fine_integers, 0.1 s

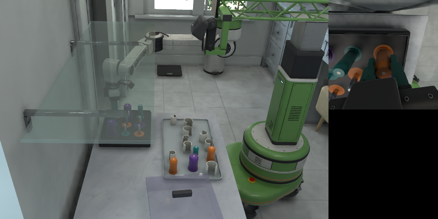R 890 239 87, 0 0 -100, 21 -98 -1, 30. Base. Camera 679 1599 929, -2 -85 -53, -100 1 3
88960,23884,8712,-31197,-3254,9,2990,0,0,0

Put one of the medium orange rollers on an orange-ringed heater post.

88963,23876,8599,-31193,-3266,-8,4490,3,-7,-1
